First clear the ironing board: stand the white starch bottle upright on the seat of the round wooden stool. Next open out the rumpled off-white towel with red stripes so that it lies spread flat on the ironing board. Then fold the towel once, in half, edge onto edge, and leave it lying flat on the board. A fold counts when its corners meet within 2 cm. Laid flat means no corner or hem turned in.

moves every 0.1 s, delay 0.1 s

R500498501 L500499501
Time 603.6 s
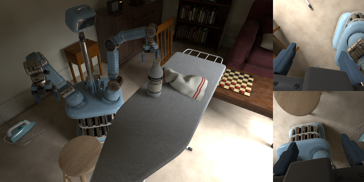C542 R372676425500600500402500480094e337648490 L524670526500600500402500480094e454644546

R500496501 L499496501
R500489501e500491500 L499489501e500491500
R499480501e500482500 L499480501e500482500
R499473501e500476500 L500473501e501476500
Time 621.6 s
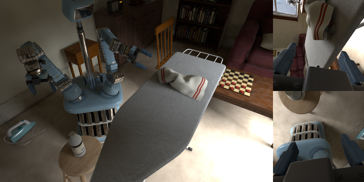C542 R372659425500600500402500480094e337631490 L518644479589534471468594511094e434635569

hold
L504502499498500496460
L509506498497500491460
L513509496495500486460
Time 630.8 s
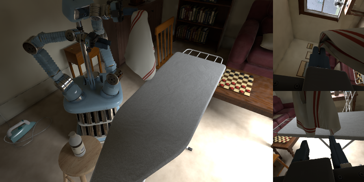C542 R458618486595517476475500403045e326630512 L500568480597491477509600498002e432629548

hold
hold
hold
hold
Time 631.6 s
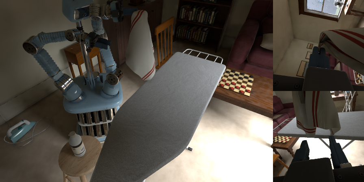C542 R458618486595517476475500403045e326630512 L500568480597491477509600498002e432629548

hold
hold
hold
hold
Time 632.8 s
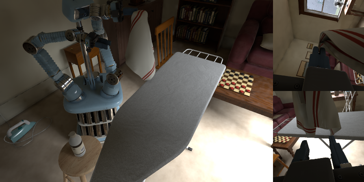C542 R458618486595517476475500403045e326630512 L500568480597491477509600498002e432629548

L499499501503499499500
L499499501507498499500
L499499500513497498500
L500499500516497498500
L500499500518496497500
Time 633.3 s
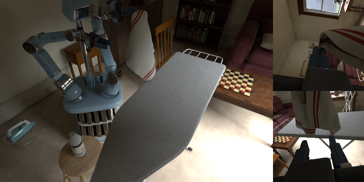C542 R458618486595517476475500403045e326630512 L500568480598492479510599510002e433629547

L499499501519496497500
L499498501519496497500
L499498501520496497500
L499499501520496497500
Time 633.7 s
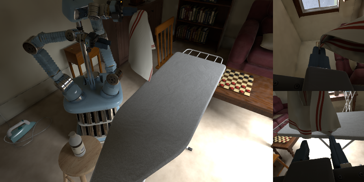C542 R458618486595517476475500403045e326630512 L500568480598495483512591539002e434628544

L499499501519496497500
L499499501519496497500
L500499500519496497500
L499498500520496497500
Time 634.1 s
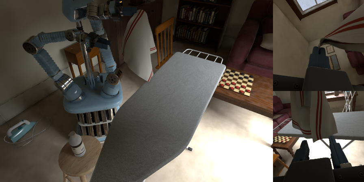C542 R458618485595517476475500403045e326630512 L500568480599495487512577562002e434628542

L499498501520496497500
L499499501519496497500
L499499501519496497500
L499498501519496497500
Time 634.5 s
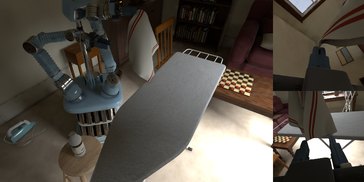C542 R458618485595517476475500403045e326630512 L499568479599495491510558581002e434628540

L499498501520496497500
L499498501519496497500
L499498501519496497500
L499498501518496497500
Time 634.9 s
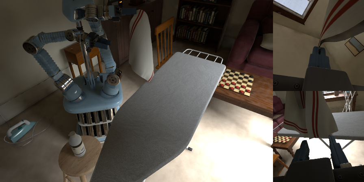C542 R458618485595517476475500403045e326630512 L499568480600493495507534594002e433628539

L499498501517496497500
L499498501513497497500
L499499500509498498500
L500499501
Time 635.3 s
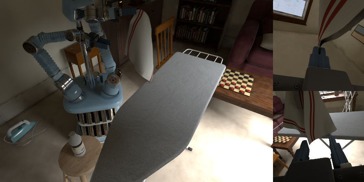C542 R458618485595517476475500403045e326630512 L499568479600491498503517599002e433628538

hold
L500498501500500500500
hold
hold
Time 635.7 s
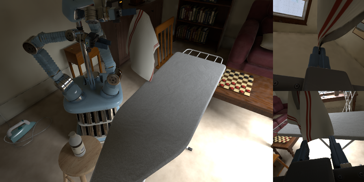C542 R458618485595517476475500403045e326630512 L499568479600491498503514599002e433628538

hold
hold
hold
hold
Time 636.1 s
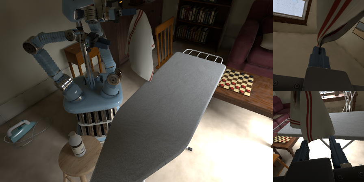C542 R458618485595517476475500403045e326630512 L499568479600491498503514599002e433628538

hold
hold
hold
hold
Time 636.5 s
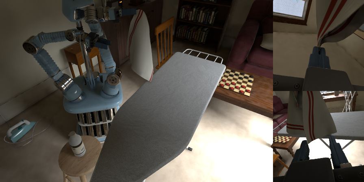C542 R458618485595517476475500403045e326630512 L499568479600491498503514599002e433628538

hold
hold
hold
hold
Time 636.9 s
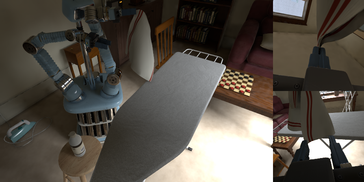C542 R458618485595517476475500403045e326630512 L499568479600491498503514599002e433628538

hold
hold
hold
hold
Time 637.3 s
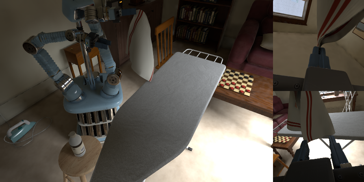C542 R458618485595517476475500403045e326630512 L499568479600491498503514599002e433628538

hold
hold
hold
hold
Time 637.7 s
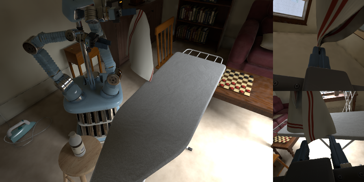C542 R458618485595517476475500403045e326630512 L499568479600491498503514599002e433628538

hold
hold
hold
hold
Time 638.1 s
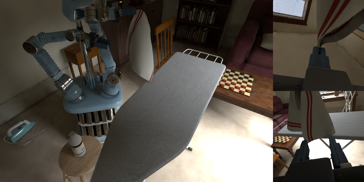C542 R458618485595517476475500403045e326630512 L499568479600491498503514599002e433628538

hold
hold
hold
hold
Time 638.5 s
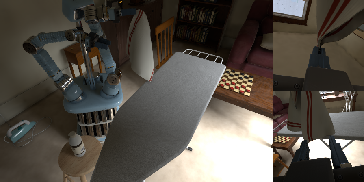C542 R458618485595517476475500403045e326630512 L499568479600491498503514599002e433628538

hold
hold
hold
hold
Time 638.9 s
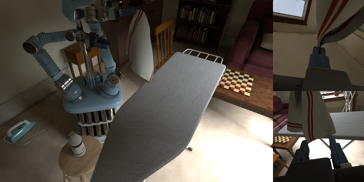C542 R458618485595517476475500403045e326630512 L499568479600491498503514599002e433628538

hold
hold
hold
hold
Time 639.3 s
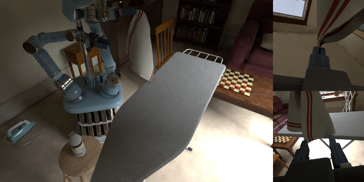C542 R458618485595517476475500403045e326630512 L499568479600491498503514599002e433628538

hold
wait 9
R500505498499501500500 L495503493
R501512494498503499500 L489507485
R502520489498505499500 L484510478
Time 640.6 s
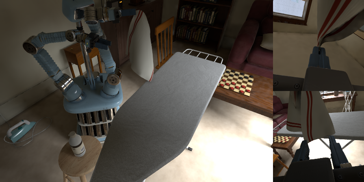C542 R458620484595517474474499403045e326630513 L497570476600491498503514599002e431628536

R503525486498507499500 L483511477
R503529484498508499500 L483511476
R503531484497509499500 L483511477
R503530485497508499500e507498504 L483510477
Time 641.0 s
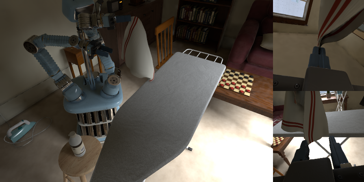C542 R459632478592514464464497407045e328630516 L490574467600491499503514599002e427630529

R503527487498507499500e507498498 L484510477
R503521490499505499500e506498493 L485510478
R502516492499504499500 L486509481e498503486
R501508496499503500500 L491505489e501501492
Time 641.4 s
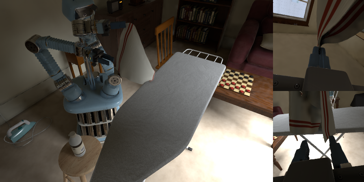C542 R461641474589512457457495410045e330629514 L484579458600491499503514599002e424632523

L497501496
hold
hold
hold
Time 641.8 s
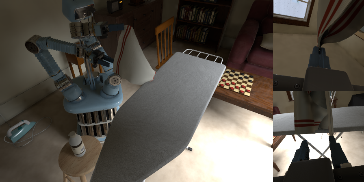C542 R461642473589513455456495410045e330629513 L484579456600491498503514599002e425632522

hold
hold
L499498502
hold
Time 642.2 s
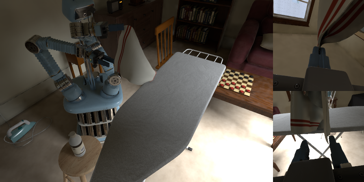C542 R461642473589513455456495410045e330629513 L484579456600491498503514599002e425632522

hold
hold
hold
hold
